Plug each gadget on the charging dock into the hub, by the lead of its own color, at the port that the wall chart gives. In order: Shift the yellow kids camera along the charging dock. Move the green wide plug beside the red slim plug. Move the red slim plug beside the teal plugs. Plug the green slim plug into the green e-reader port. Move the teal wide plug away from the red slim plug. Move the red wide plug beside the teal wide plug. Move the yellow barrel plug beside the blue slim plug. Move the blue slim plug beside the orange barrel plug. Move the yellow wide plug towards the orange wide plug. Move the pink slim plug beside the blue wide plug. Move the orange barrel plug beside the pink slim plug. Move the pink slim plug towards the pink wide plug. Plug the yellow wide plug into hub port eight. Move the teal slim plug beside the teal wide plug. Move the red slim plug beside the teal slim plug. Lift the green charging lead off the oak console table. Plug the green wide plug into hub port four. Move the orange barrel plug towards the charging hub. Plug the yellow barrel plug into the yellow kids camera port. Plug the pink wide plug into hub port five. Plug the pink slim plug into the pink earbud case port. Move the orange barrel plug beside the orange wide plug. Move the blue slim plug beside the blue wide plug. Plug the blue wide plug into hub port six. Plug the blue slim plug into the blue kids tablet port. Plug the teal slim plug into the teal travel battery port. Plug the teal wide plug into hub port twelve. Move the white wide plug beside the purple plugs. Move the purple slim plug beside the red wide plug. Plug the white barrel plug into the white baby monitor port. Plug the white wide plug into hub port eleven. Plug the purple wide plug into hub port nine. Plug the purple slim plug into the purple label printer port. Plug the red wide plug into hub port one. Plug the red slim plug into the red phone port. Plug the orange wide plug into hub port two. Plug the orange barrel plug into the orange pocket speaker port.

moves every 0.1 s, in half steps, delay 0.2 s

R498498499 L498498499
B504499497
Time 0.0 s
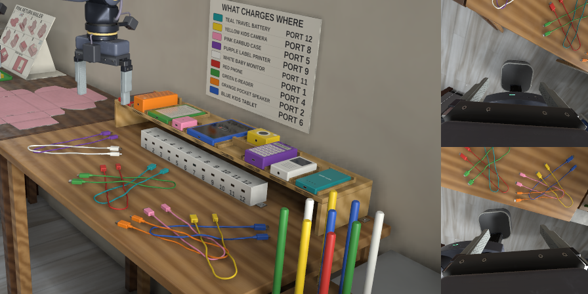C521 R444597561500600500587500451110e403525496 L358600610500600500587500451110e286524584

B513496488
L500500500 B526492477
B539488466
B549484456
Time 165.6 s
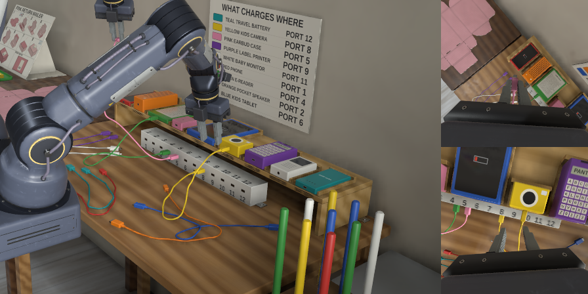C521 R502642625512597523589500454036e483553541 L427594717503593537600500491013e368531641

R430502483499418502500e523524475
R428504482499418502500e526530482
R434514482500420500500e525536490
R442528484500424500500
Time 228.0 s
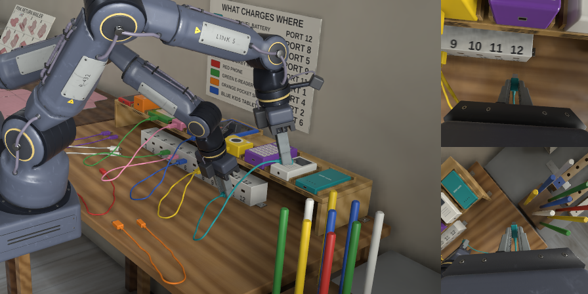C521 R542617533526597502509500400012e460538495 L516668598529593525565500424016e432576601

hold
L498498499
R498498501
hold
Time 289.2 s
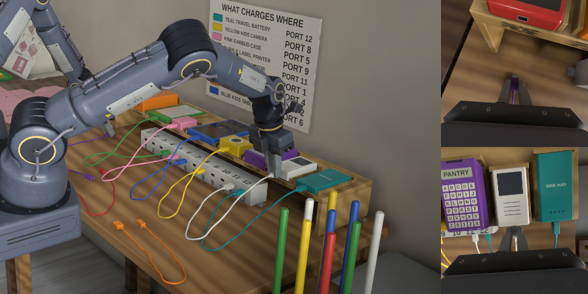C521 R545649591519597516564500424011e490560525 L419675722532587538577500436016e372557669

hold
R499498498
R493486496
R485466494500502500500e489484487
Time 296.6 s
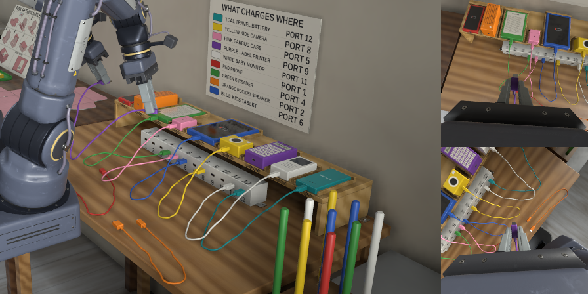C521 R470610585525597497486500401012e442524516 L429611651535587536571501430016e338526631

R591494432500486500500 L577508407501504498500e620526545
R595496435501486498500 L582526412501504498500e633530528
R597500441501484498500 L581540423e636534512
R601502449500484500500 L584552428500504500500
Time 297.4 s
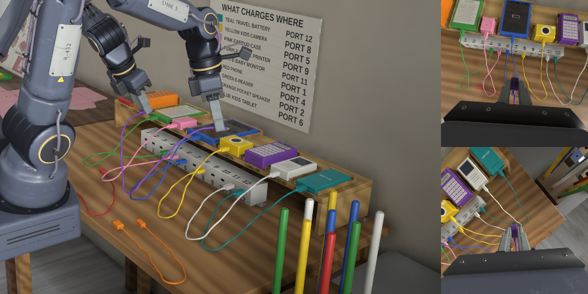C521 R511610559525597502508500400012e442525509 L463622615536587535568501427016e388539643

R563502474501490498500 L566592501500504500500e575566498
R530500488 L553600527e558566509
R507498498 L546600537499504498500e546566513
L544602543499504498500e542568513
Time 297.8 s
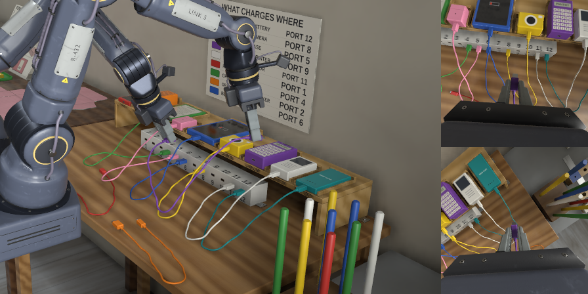C521 R529612552525597505517500401012e449527514 L479638608537587534567501426016e408551638

L546594544e538568512
L546576544e530560510
L544558543501502498500e522552510
L540534542e514540510
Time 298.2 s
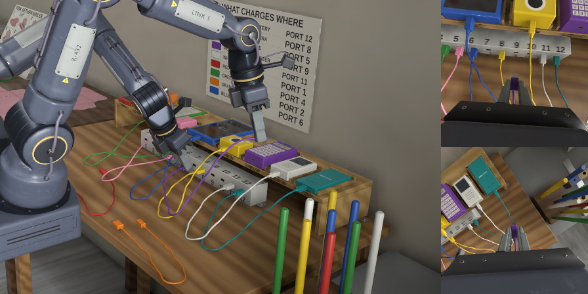C521 R530612551526596505517500402012e450527514 L489659616538587533565500424016e417565640

L537520539e509534511
L524506525e504518507
L508500510
hold
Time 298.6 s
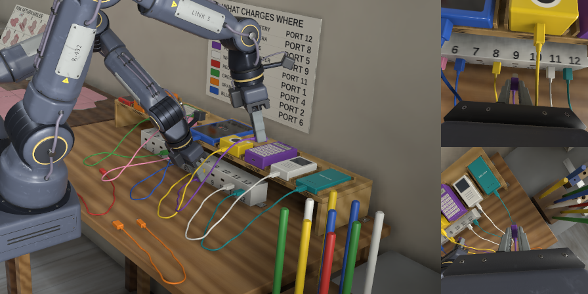C521 R530612552526596505517500402012e450527514 L498668624538586533565500424016e421575641

hold
hold
hold
R496496501
R495496503 L498496501
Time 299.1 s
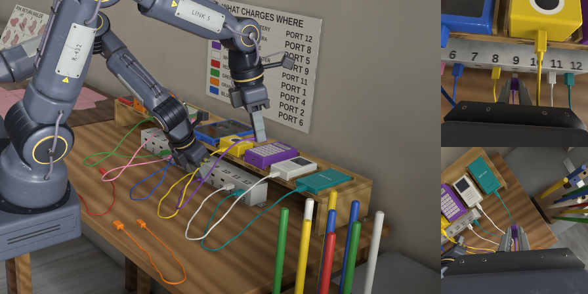C521 R530612552526596505517500402012e450527514 L499669625539586533564500424016e421575642

hold
L496498501
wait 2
L506498508
L513498514
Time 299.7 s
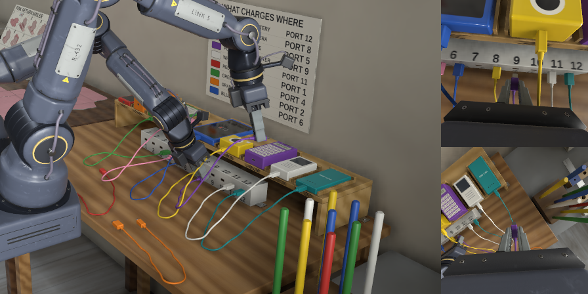C521 R530612552526596505517500402012e450527514 L499668625539586533564500424016e421575642

L515500514
L513498512
L511498513
L514500516
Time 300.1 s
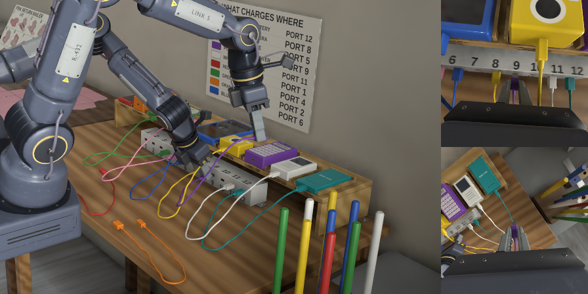C521 R530612552526596505517500402012e450527514 L502668627539586533565500424016e422576642

L519500520
L521500522
L516500517
L514500516
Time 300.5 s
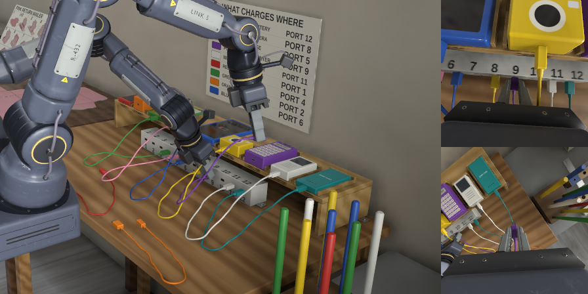C521 R530612552526596505517500402012e450527514 L503668629538587532565500424016e422578642

L506500508
L498500501
L496500499
L496498499
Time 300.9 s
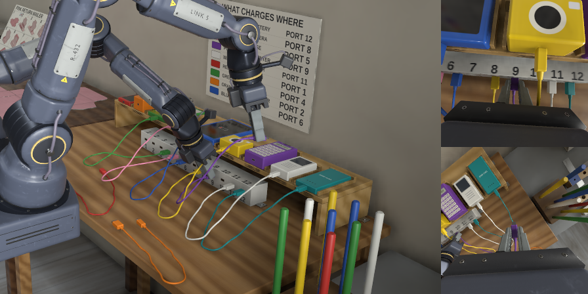C521 R530612552526596505517500401012e450527514 L503668629537587532564500423016e422578642

hold
hold
hold
hold
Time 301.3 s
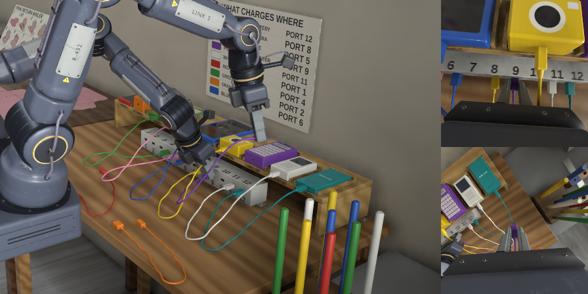C521 R530612552526596505517500402012e450527514 L503668629539586533564500424016e422577642

L496498499
L494498498
hold
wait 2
L494498498499500502512
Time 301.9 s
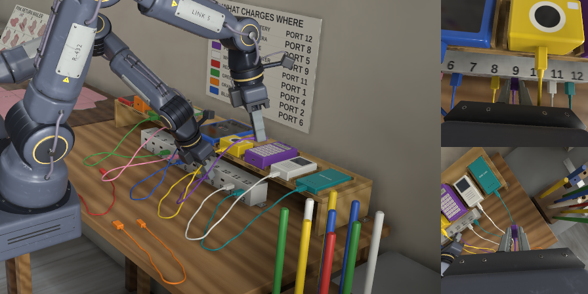C521 R530612552526596505517500402012e450527514 L503668629539586533564500423016e422577642

hold
hold
hold
L496494499500500500508
L489478493
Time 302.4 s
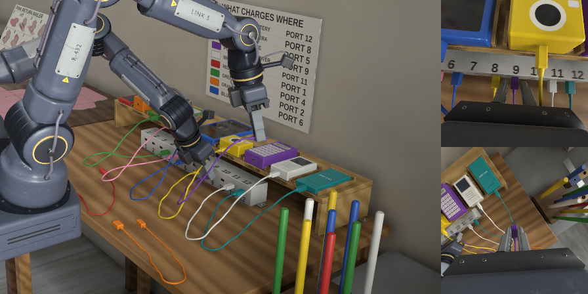C521 R530612552526596505517500402012e450527514 L503668628538586533564500423028e422577642

L479458484
L469436475e476458504
R495498503500498500500 L465420470e470448502
R490506520500494500500 L462414471e467444499
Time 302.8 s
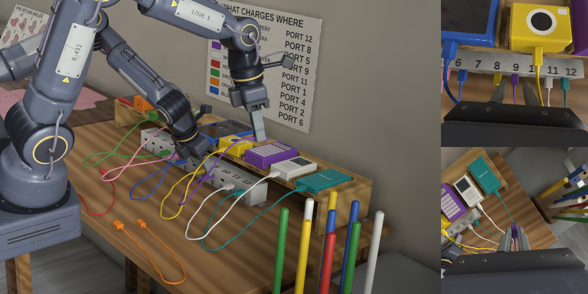C521 R530612552526596505517500402012e450527514 L500663626538586533564500423036e420573642

R483518539500488500500 L462408471500498500500e466442497
R476528558498484499500 L455418484500490500500
R470532571500480500500 L443430495500478500500
R469534576500478500500 L416462504501460498500
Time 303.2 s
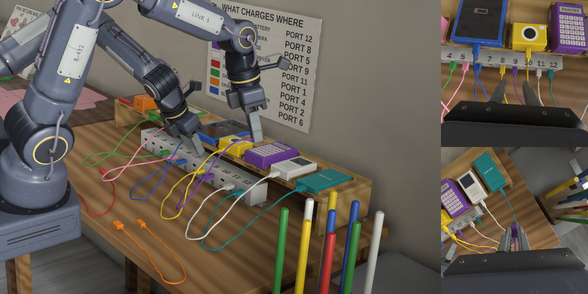C521 R528614557525597506523500403012e451527515 L493645620538586533565500424036e413562642

R469536575500478500500 L389490511501444498500
R471540575500478500500 L374504515502436499500
R473540576501478498500 L374506515502436501500e477474494
R477552577501476498500 L370508514502434501500e478478496
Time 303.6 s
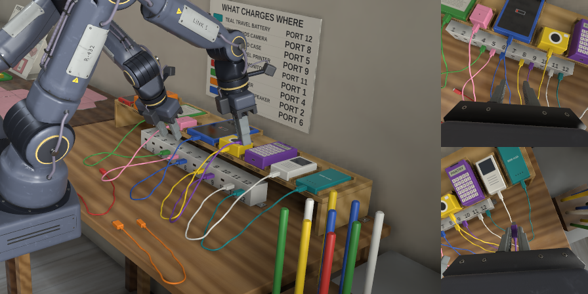C521 R522622573524597509538500407012e455529521 L474638622528586543585499447036e406551640

R480564580502474501500 L369508516502432501500e478480498
R487574579502472501500 L369508516502432501500e475480499
R495572573501474498500 L374508515502436501500e472482503
R505562566501480498500 L370508514501434502500e469482506
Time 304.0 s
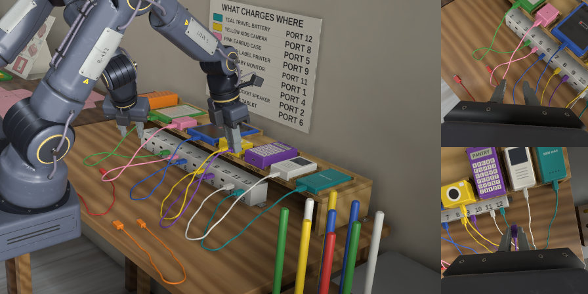C521 R518634589522597514554500416012e462532531 L448640625505585553600499492036e400545639

R518546557500488500500 L370508514501434502500e466484511
R529528545502494501500 L370508514501434502500e461484514
R534516536 L374512513501434502500e458478503
R522504518 L400524510501444502500e476466460
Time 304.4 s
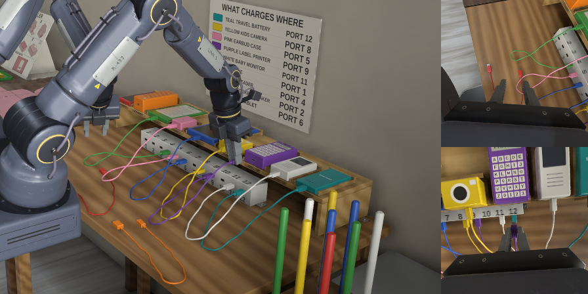C521 R521647603520597516564500423012e470540543 L421641628480584550593499537036e393541640

L420536505501452502500e498462425
L446548502501460502500e528478412
L471566500500468500500e562504417
R498500499 L489576501500476500500e579526430
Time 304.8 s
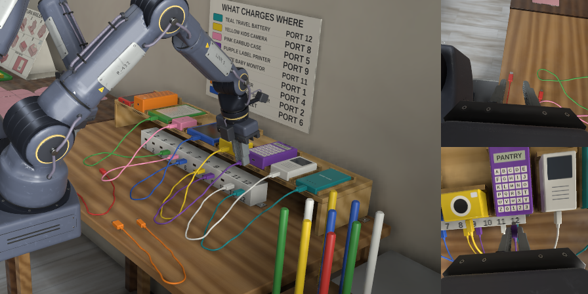C521 R525648606520596517564500423012e474545546 L402647630461583540572500570036e388534633

L497570503500482500500e576536448
L498548501500488500500e552532469
L498522499501494498500
L498506499
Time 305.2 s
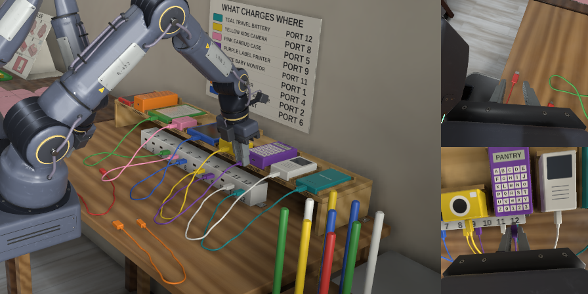C521 R525648606520596517564500423012e474545546 L400662631454583533559500581036e402538618

hold
hold
hold
hold
L498500499
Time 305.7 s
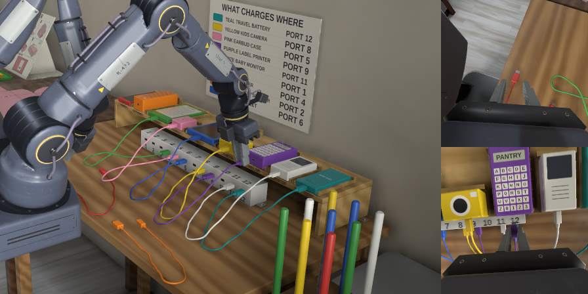C521 R525648606520596517564500423012e474545546 L400664631455583532558500581036e405540616

L501500498
hold
L498500499
hold
R500498500
R505498504
R512498508
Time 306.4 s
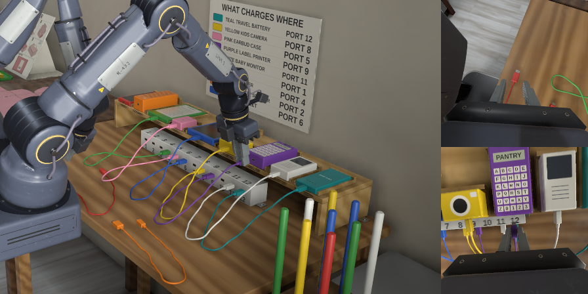C521 R525648606520596517564500423012e474545546 L400664630455583533558500581036e405540616

R516498511
R515498512
R515498512
R515498514
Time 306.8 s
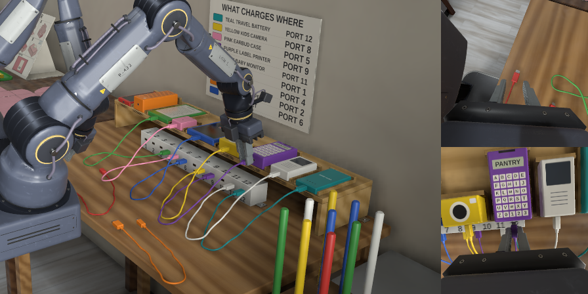C521 R528648608520597517564500423012e475546547 L400664630455583533558500581036e405540616

R518498517
R521498520
R517498515
hold
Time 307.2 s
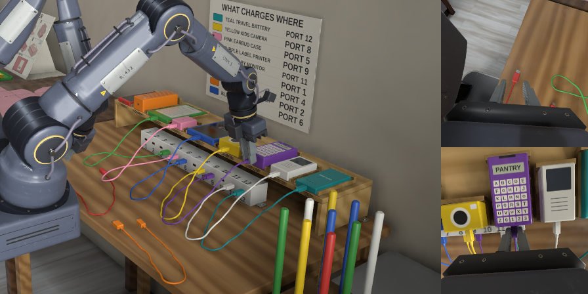C521 R530648609518597516564500423012e477549549 L400664630455583533558500581036e405540616

R508498508
R500498500e499494489
R498498499
R498498499
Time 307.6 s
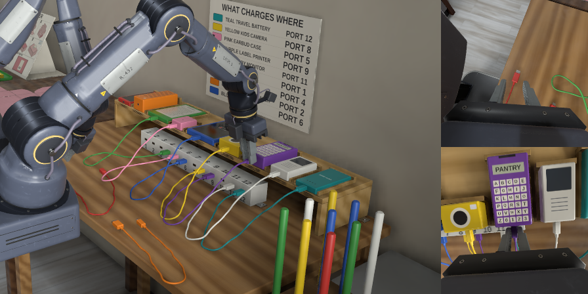C521 R530648609519597516564500423012e477549549 L400664630455583533558500581036e405540616

hold
hold
L492518506
L486536513500502500500e534526489
L483542516e540532482
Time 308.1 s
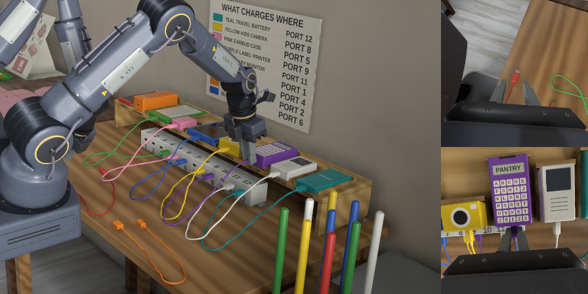C521 R530648609520597517564500423012e477548548 L400664631455583532558500582036e405540617

L484536512500502500500e534528482
L483532510e529528479
L485526510e525524476
L490514506
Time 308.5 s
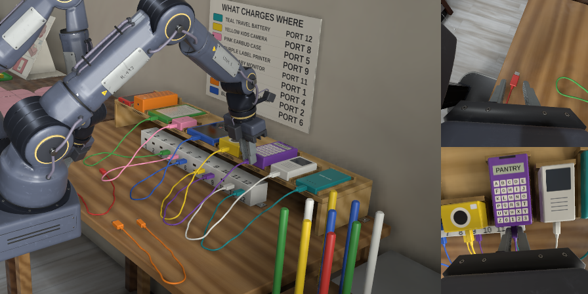C521 R530648609520597517564500423012e477548548 L397672633454583533559500581036e412546614

L495504503
hold
L498500499500500500464
hold
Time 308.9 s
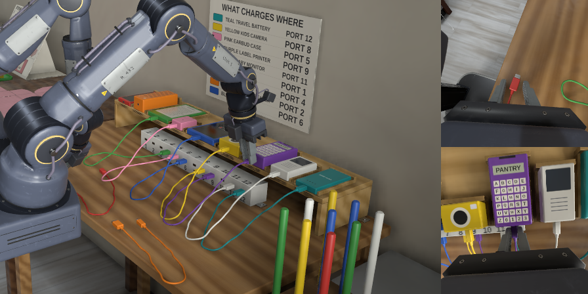C521 R530648609520597517564500423012e477548548 L395675635455583533559500581036e416549610

hold
hold
hold
hold
hold
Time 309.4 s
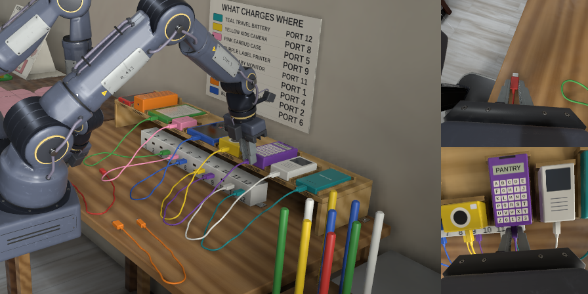C521 R530648609520597517564500423012e477548548 L395675635454583533559500581016e416549610

hold
L495480511500508500500e485482488
L489458524500518500500e468464475
L489440539501528498500e452448464
L495434550500538500500e446448461
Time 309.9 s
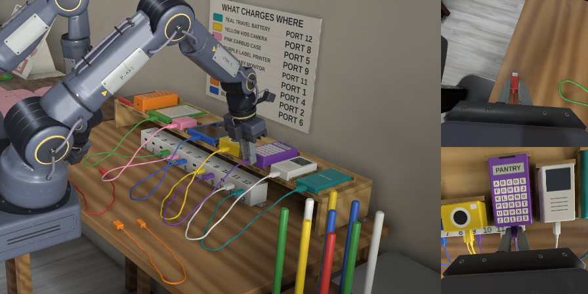C521 R530648609520597517564500423012e477548548 L395673636456583535562500578016e415548609

L509440567500552500500e451458466
L522452579502562501500e460470479
L534462588502570501500
L537468587502568501500
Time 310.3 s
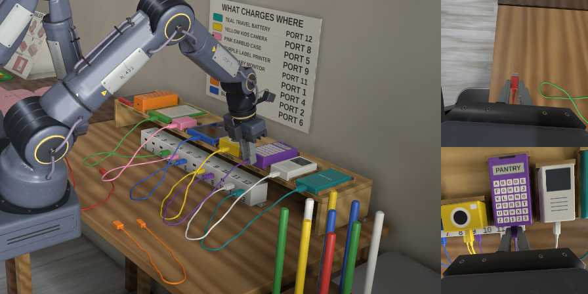C521 R530648609520596517564500423012e477548548 L396660648469583546583500555016e404537602

L532474571502558499500
L528482555502546499500
L523488544500540500500
L532492544500544500500e578576418
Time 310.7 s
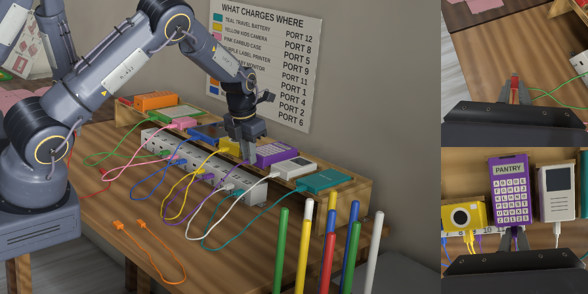C521 R530648609520597517564500423012e477548548 L403655664492583555599500514016e400534600

L556496544500556500500e591598433
L582504549503566497500
L590518543501572498500
L591530539501572498500e563580544
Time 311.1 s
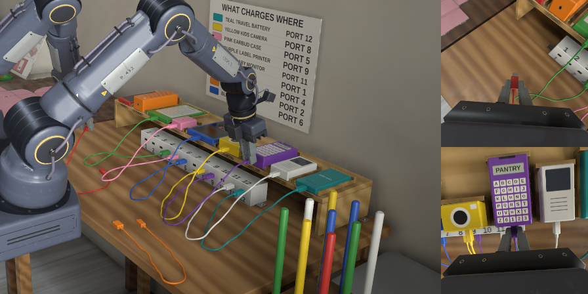C521 R530648609520596517564500423012e477548548 L413653673512583554598501479016e413548587

L589546532501568498500e554576560
L581556528501558498500e544574566
L569550529498540499500e530556558
L556538530498524499500
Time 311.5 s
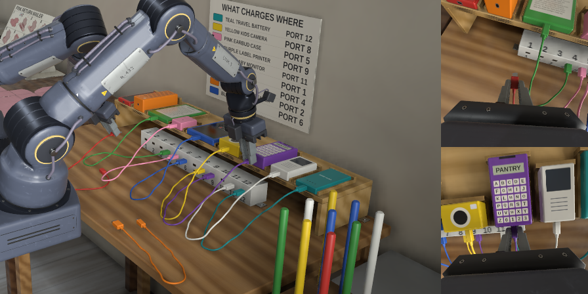C521 R530648609520597517564500423012e477548548 L432661681537583543575501434016e427565593

L547526532
L534514528501502498500
L517506515
hold
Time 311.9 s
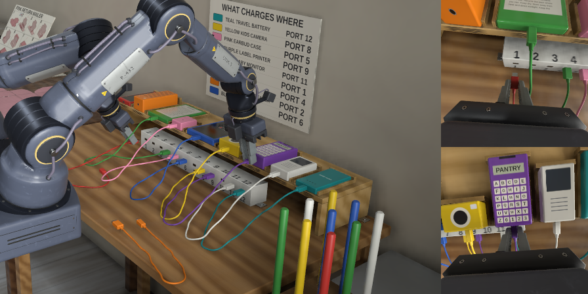C521 R530648609520597517564500423012e477548548 L444668688543583536565500424016e431574603

L498498499
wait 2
L505498505
L511498513e502506509
L512498516e504508509
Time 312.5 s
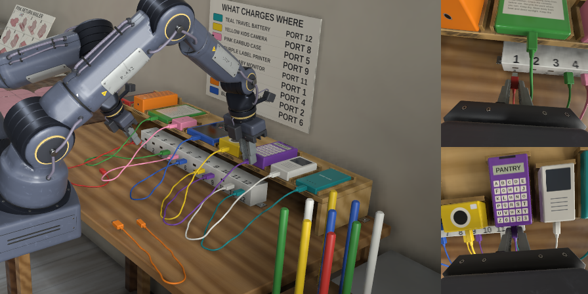C521 R530648609520597517564500423012e477548548 L445669689543583536565500424016e431574605

L513498514
L513500512
L517500515
L520500518
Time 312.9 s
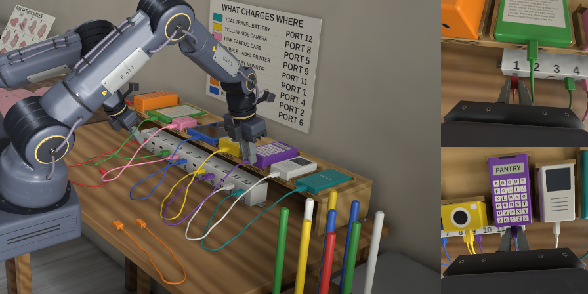C521 R530648609520596517564500423012e477548548 L447668691543583536565500424016e432575607

L521500520
L518500517
L517500515
L506500508
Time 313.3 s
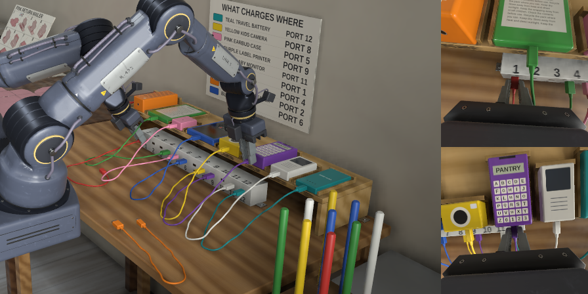C521 R529648609520596517564500423012e477548548 L449668693542584535565500424016e431575609

L498500499e503508490
L497498497e503508490
L497498497e504508495
Le502504501
